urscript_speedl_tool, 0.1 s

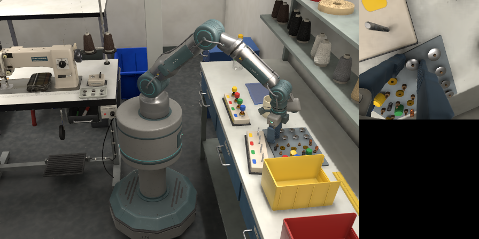R 433 1004 1351, 8 99 11, 60 -13 79, 33. Camera 1025, 0 56 83, 100 0 0

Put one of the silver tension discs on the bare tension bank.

speedl(in_tool([0.001, 0.000, -0.005, -0.01, 0.03, 0.00]), a=5)
rq_move(189)
